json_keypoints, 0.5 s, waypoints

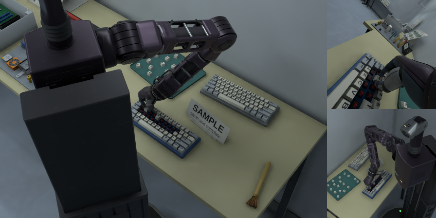R 234 -244 42, 1 0 -100, 88 48 0, 5, tips 13 27 104, 13 51 105, 6 38 54, -8 35 48, -18 35 44. Base. Camera -781 -10 1260, 62 -18 -76, -31 -95 -2
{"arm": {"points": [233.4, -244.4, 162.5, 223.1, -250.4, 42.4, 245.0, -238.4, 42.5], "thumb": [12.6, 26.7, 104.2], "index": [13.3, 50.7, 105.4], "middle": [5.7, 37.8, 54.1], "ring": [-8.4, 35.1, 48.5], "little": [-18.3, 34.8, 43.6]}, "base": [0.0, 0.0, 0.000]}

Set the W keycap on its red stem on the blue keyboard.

{"arm": {"points": [233.6, -244.3, 162.5, 220.6, -251.8, 42.5, 247.8, -236.9, 42.6], "thumb": [12.5, 22.6, 104.3], "index": [12.2, 55.6, 105.4], "middle": [5.8, 37.3, 56.6], "ring": [-8.4, 34.6, 51.0], "little": [-18.3, 33.8, 45.1]}, "base": [-0.1, 0.0, 0.000]}
